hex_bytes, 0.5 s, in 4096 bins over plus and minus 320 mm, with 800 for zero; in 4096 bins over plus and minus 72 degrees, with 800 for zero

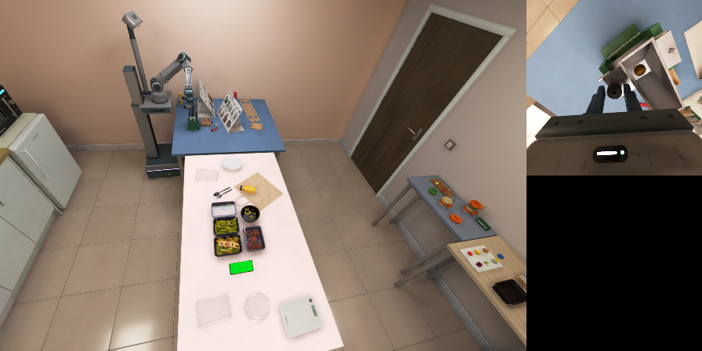R -550 1242 1948, 1 100 0, 33 0 94, 33. Base. Camera 1430, 9 72 69, 99 -13 0

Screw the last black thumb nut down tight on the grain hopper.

7EE7E87637ED7FF7DBB26800800800
